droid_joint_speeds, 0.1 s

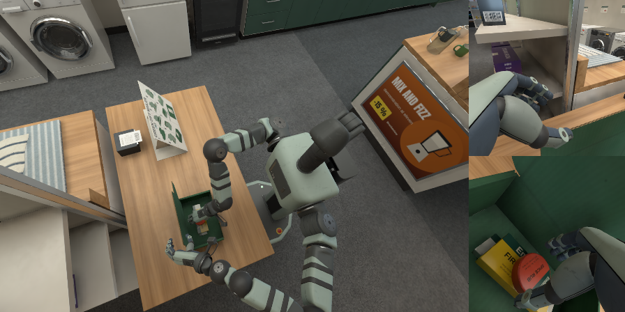R joints 107 -7 48 101 55 28 17, 478 13 72, 1 -1 -100, 100 1 1, 73, tips 13 -2 105, 17 85 106, 3 83 105, -11 82 103. L joints 116 55 72 110 27 3 -14, 563 99 351, 8 -76 -64, -99 -2 -10, 46, tips 13 -10 105, 18 -68 105, 4 -69 105, -11 -68 102. Torso joints 772. Base. Camera 466 183 1197, -21 -37 -91, -94 32 9

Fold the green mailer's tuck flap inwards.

[0.51, 0.42, 0.12, 0.62, -0.11, -0.12, -0.28, 0.05, 0.000, 0.000, 0.000, 0.000, 0.014, -0.003, 0.000, 0.000, 0.000, 0.000, 0.000, 0.000, 0.00, -0.01, 0.00, 0.00, 0.00, 0.01, 0.01, 0.47, 0.000, 0.000, 0.000, 0.000, 0.000, 0.000, 0.000, 0.000, 0.000, 0.000, 0.000, 0.000, 0.000, 0.000, 0.000, 0.00]
